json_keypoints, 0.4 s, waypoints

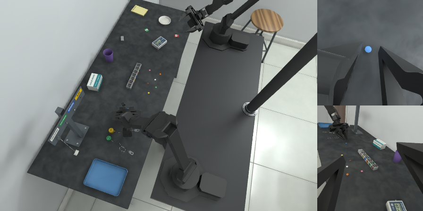R 289 -287 240, 55 83 -8, 76 -47 45, 66. L 442 216 33, 25 -63 -74, -92 -38 1, 22. Camera 180 661 1073, 9 -45 -89, -95 -31 6
{"right": {"points": [222.9, -386.3, 249.5, 256.3, -266.7, 220.8, 321.9, -306.7, 259.4]}, "left": {"points": [411.4, 291.3, 121.1, 422.6, 208.2, 32.7, 461.1, 224.2, 32.5]}}

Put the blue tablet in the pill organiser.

{"right": {"points": [222.8, -386.3, 249.5, 256.2, -266.7, 220.8, 321.8, -306.7, 259.4]}, "left": {"points": [412.9, 286.1, 98.9, 425.2, 202.7, 10.9, 463.6, 218.9, 10.8]}}
